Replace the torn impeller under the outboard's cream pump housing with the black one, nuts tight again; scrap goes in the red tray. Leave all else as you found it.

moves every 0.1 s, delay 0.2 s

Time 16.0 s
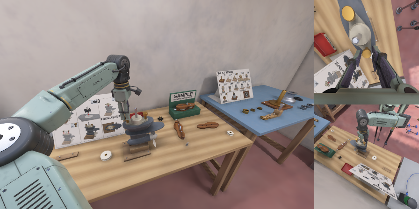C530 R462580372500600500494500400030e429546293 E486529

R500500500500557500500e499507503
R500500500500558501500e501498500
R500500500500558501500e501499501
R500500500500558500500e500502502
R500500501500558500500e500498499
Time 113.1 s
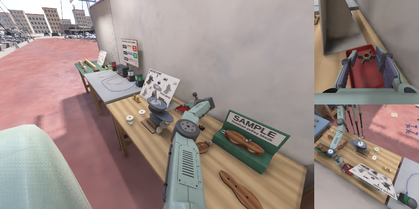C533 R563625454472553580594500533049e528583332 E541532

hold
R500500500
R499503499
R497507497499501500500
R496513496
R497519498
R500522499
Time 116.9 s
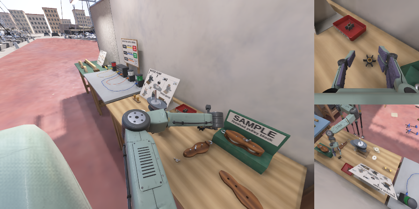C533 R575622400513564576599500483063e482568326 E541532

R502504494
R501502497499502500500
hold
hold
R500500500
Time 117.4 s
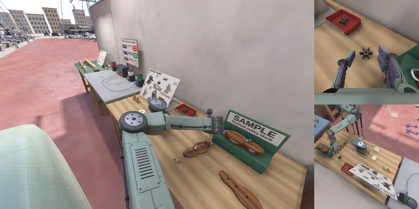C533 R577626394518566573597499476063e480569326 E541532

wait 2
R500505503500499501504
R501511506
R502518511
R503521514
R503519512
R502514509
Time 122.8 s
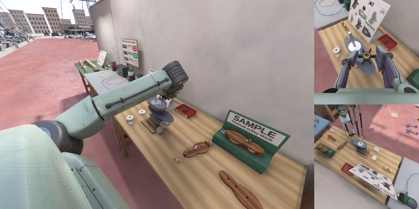C533 R512566389497566575600500505049e444551292 E541532

R482493510500495501500
R489496507501496500500
R495499504501498500500
hold
hold
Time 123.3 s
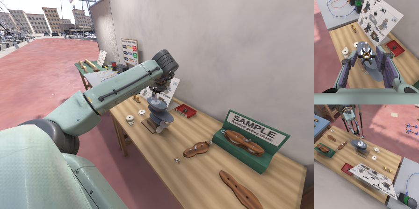C533 R501561394490566575599499514049e443548290 E541532

hold
R500498505
R500497512
R498498521
R497499527
R496500528
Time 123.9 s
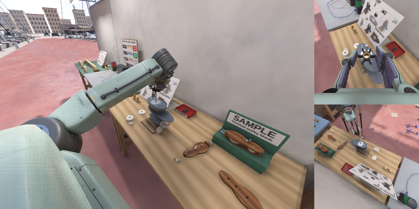C533 R500560397490566575599499514049e444548291 E541532

R497500523
R498503515
R499505508
R499508503e500500500
R500509500
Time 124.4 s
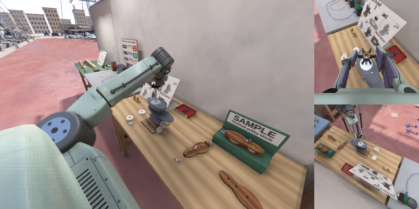C533 R499560409490566575599499514049e449550298 E541532

R500508499
R500507500
R500508500
R500507500
R500504500
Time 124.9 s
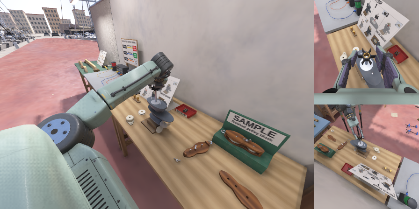C533 R498564409489565575599499514049e448551298 E541532

hold
hold
R500506500
R500513500
R500523500
R500529500
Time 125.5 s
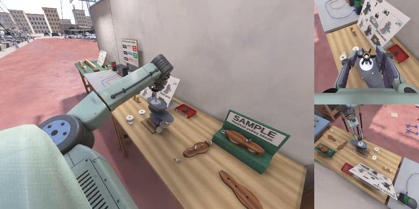C533 R498567409490566575599499514049e448552298 E541532

R500530500e496510500
R500529500e496511500
R500522500e497509500
R500515500
R500509500
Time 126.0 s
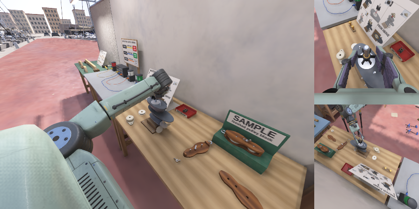C533 R498581409489565575599500514049e445558298 E541532

R500507500
hold
hold
R500501500499499500515
R500501500499499500509
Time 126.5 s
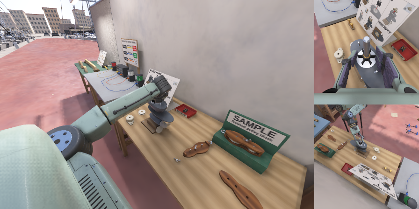C533 R498586409489565575599500514049e444561298 E541532

R500500500500500500500
hold
R500499500
R501494498
R501487496
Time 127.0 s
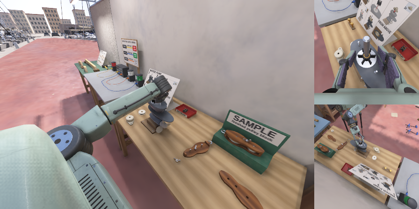C533 R498586409489566575599500515059e445561298 E541532

R499475492
R497465491
R492455495501501500500
R486452500502502500500e500481491
R477453504502503500500e499484490
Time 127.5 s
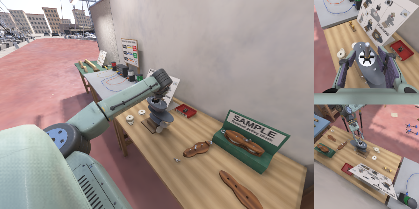C533 R498576406489565575599500515059e445556296 E541532

R471457506502504501500e497489490
R466468508503504501500e494498491
R462481508503503500500e491505490
R458497508503503500500e487513488
R459509509503503500500
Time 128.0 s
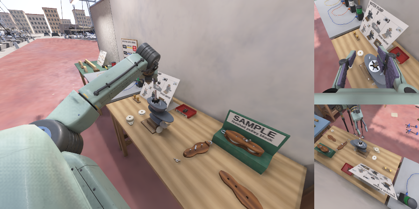C533 R486554408493563578600500509059e444550292 E541532

R459524509503503500500
R462535508503503500500
R467544506e485532488
R473548505502502500500e487530487
R479551504502502500500
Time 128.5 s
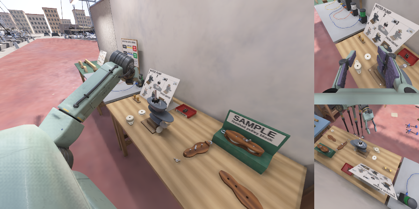C533 R467559412497559580600500504059e436562286 E541532

R482553504501502500500
R486555503501502500500
R488556502
R490556502501501500500e497533491
R491555502502501500500e498529491
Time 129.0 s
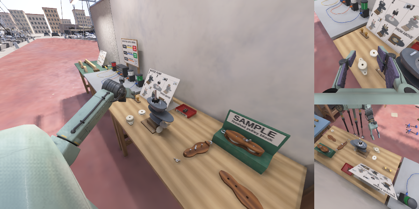C533 R454584415500557582600500500059e431579281 E541532

R493552501e500530492
R493549500501501500500e502530495
R495538501e502522495
R496533500500501500500
R498520500
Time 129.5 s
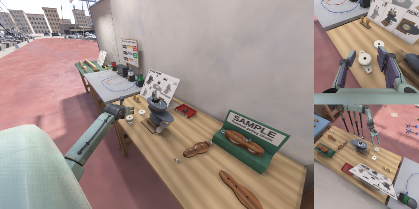C533 R449613415502555583600500498059e431596277 E541532

R499512500
R499505500
hold
R500501500
hold
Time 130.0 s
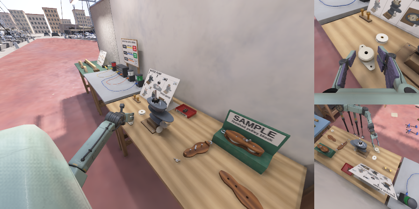C533 R448626416503555584600500497059e431601276 E541532

hold
hold
R500504504501500500518
R499510509
R500518513500501500500
R500521514
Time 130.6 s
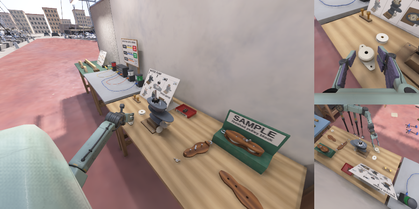C533 R448626416503554584600500497059e432602276 E541532

R500519512
R500514509
R500509506e503500506
R501506504e501496505
R500503502e500496503
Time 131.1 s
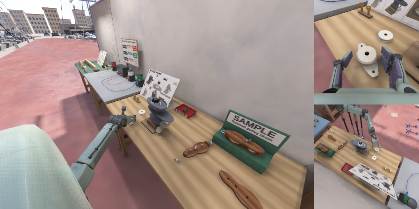C533 R447635423504554584600500496077e435605281 E541532

R500501501
hold
hold
hold
hold
R500500500500500501475
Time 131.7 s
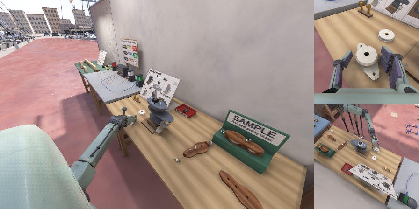C533 R448637424504554584600500496077e435604283 E541532

hold
R500500500500500500500
hold
hold
hold
hold
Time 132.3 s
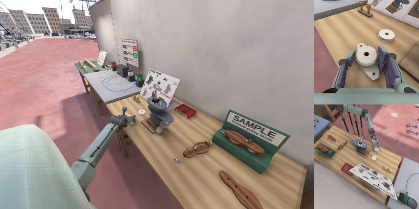C533 R448637424503554584600500496060e435604283 E541532

hold
R500499499
R500496499
R500491499
R500487500
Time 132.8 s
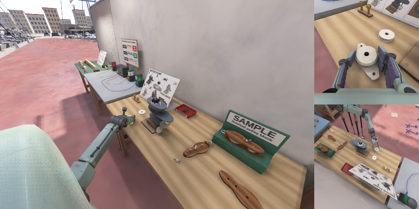C533 R448637424503554584600500496059e435604282 E541532

R500484500
R500483500
R500485500
R500489500
R500494500
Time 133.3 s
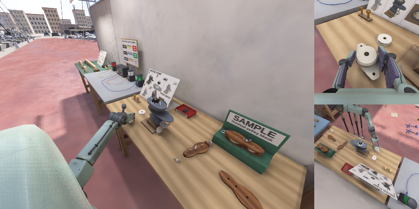C533 R448630423503554584600500496059e434601282 E541532

hold
R500499500
hold
hold
R500494500500499500500
R501487500
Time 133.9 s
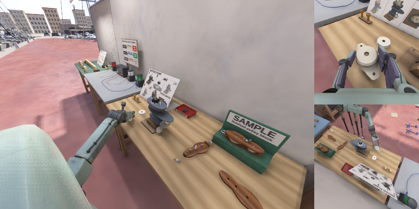C533 R448627424503554584600500496059e434599283 E541532

R503474500500499500500
R505462499500498500500
R507453498500497500500
R508448498500497500500e498468503
R510447498500497500500
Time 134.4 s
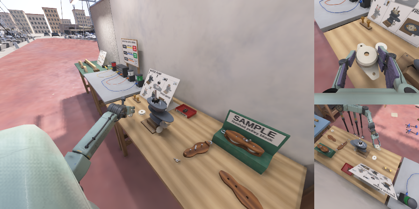C533 R449617423502554584600500498059e434594283 E541532

R511447497500497500500
R515446496500497500500
R518447495500496500500
R521449494500495500500
R525452493500495500500e508466506
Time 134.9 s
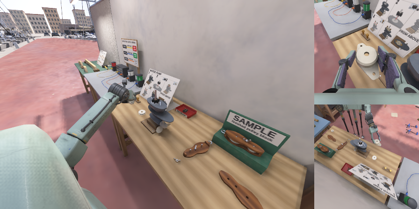C533 R455587421496554584600500504059e434579286 E541532

R530455492500495500500
R534458490500495500500
R539464489500495500500
R543470488500494500500
R546481488500493500500e518474513
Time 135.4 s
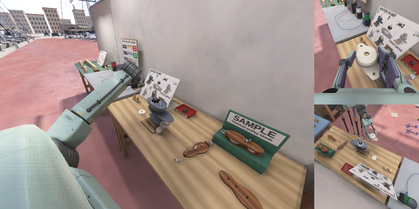C533 R471563417489554583599500513059e438562290 E541532

R548489487500493500500e519476513
R542500488500494501500
R534508490499495500500
R524514493499496500500
R514517496500497500500
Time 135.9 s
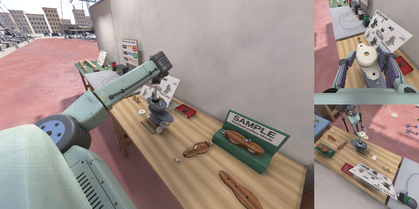C533 R493557411479554581597500525059e447550296 E541532

R506521498
R502523500
R500519500
R500513500e498503499
R500509500
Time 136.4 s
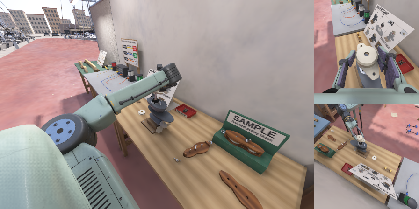C533 R499567409476554581596500528059e449552300 E541532

R500508500
R500509500
R500507500
R500504500
hold
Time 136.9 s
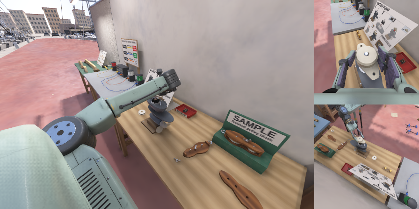C533 R499572409476554581596500528059e448554299 E541532

hold
hold
R500505500
R500511500
R500516500
R500517500
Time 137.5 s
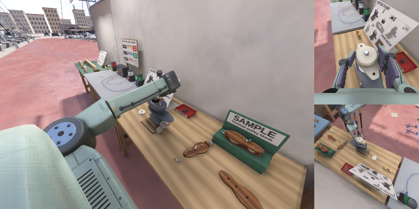C533 R499574409476554580596500528059e448555300 E541532

R500515500
R500510500
R500507500
R500508500
R500510500
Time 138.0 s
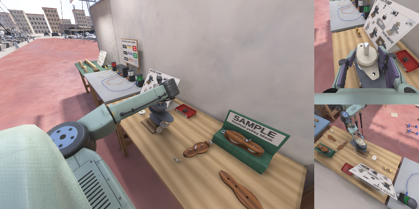C533 R499581409476554581596500528059e447559300 E541532

R500510500
R500508500
R500506500
R500504500
hold
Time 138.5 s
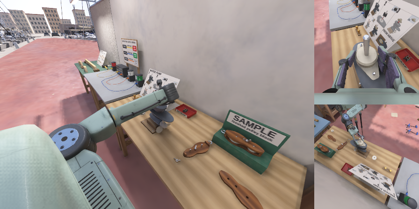C533 R499585409476554581596500528059e446562300 E541532

hold
R500501500500500500517
hold
hold
hold
hold
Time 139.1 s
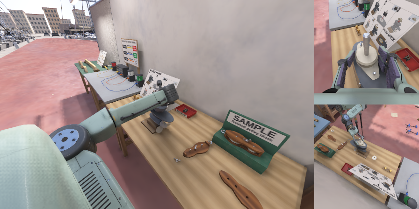C533 R499586409476554581596500528066e446562300 E541532

hold
R500497499
R501492497
R502484493e499488495
R502476489500501500500
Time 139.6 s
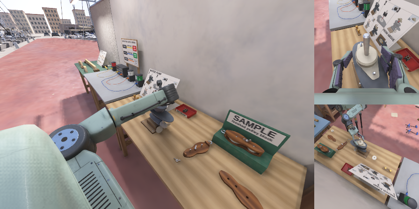C533 R499585409476554581596500528076e446562300 E541532

R502473482499504500500
R503478475499509500500
R506482470499513500500
R512484468499516500500
R522483470499519500500
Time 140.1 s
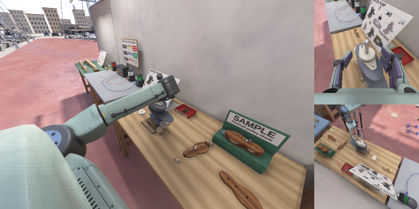C533 R500574400483555582598500520076e443556294 E541532

R532482476499520500500e493500488
R542483484498520500500e502496501
R549483491498519500500e510494513
R551485498499517499500
R547488503499513499500
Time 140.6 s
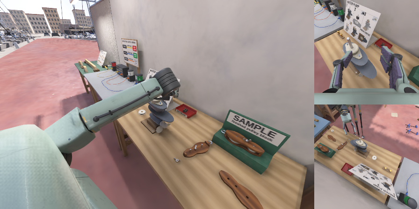C533 R516565388511556582599501486076e438556286 E541532

R540491505499510500500
R534492505500509500500
R523495503500506500500
R514497502500504500500
R508498501
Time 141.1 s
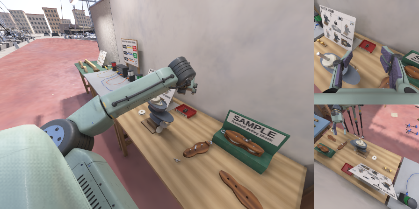C533 R537560389528558577594500466076e446554297 E541532

hold
R501500500
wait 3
B500502500
B499505499
B499508498
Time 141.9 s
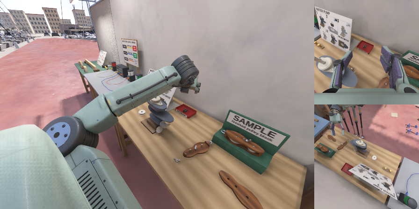C533 R540559390530558576593500464076e449554300 E541532

B498510497
B498512497
B497515497
B497517497
B497520496
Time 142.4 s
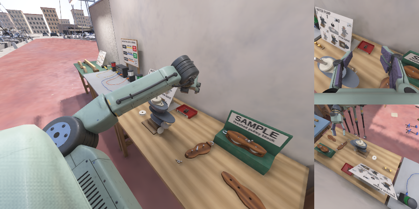C533 R540559390530558576593500464076e448554300 E541532

B497522495
B496525494
B496527494
B495529494
B495530494
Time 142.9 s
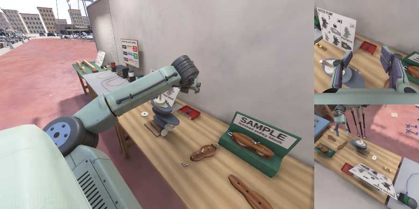C533 R540559390530558576593500464076e448554300 E541532

B495532493
B495535492
B494536492
B494537492
B494539492
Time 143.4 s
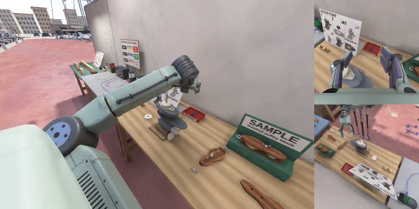C533 R540559390530558576593500464076e449554300 E541532

B494541491
B493543491
B493544490
B493545490
B493545490
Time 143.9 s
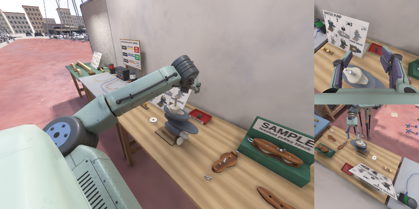C533 R540559389530558576593500464076e447554301 E541532

B493546490
B493546490
B493546490
B493547490
B492549490
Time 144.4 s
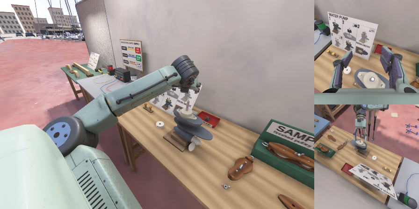C533 R540559390530558576593500464076e449554300 E541532

B492549489
B492549489
B493547490
B493547490
B493547490
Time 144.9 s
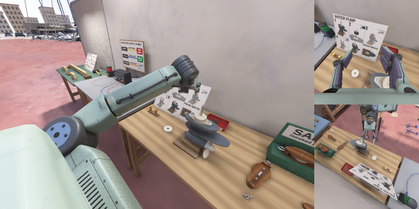C533 R540559390530558576593500464076e449554300 E541532

B493547490
B493547490
B493545490
B493544490
B493543490
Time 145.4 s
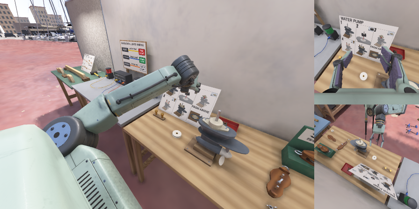C533 R540559390530558576593500464076e447554301 E541532

B493542491
B494540491
B494539491
B494537492
B494536493
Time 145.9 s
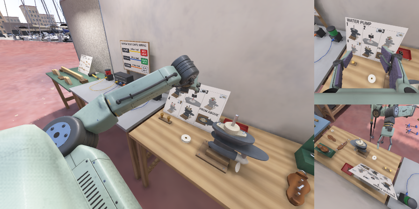C533 R540559390530558576593500464076e449554300 E541532

B495534493
B495533493
B495530493
B495528494
B496525494
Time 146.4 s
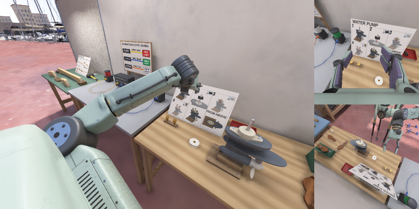C533 R540559390530558576593500464076e449554300 E541532

B496524495
B497522495
B497520496
B497516496
B497514497
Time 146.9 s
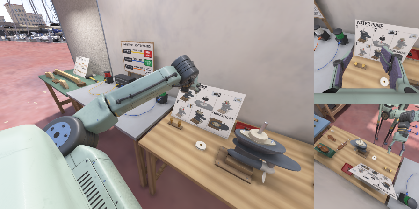C533 R540559390530558576593500464076e449554300 E541532

B498512498
B499510498
B499507498
B499504499
hold
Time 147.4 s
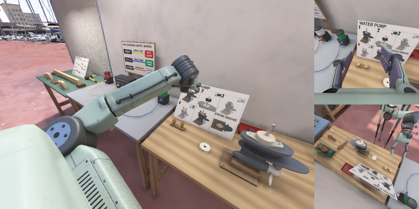C533 R540559390530558576593500464076e449554300 E541532

hold
hold
E498501
E482503
E453506
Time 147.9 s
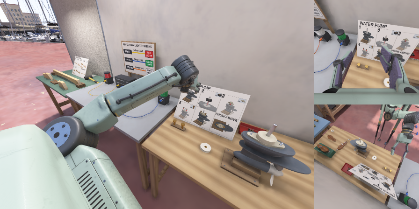C533 R540559390530558576593500464076e449554300 E541532

E418510
E391513
E381514
E390513
E418510
